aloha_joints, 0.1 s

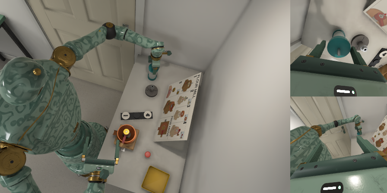R joints 49 38 -24 116 -74 80 -55, 373 -75 434, -23 97 -7, 96 21 -18, 110. L joints 65 69 -67 75 -129 99 -8, 462 532 127, 0 0 -100, 31 -95 0, 79. Torso joints 376. Base. Camera 535 -202 1260, -6 41 -91, 96 27 6
[1.137, 1.209, -1.162, 1.311, -2.256, 1.735, -0.147, 0.72, 0.848, 0.667, -0.417, 2.024, -1.296, 1.396, -0.963, 1.00, 0.376, 0.000, 0.000, 0.000]

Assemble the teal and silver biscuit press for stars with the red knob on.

[1.101, 1.200, -1.111, 1.314, -2.293, 1.759, 0.318, 0.72, 0.848, 0.668, -0.417, 2.024, -1.296, 1.396, -0.964, 1.00, 0.376, 0.000, 0.000, 0.000]
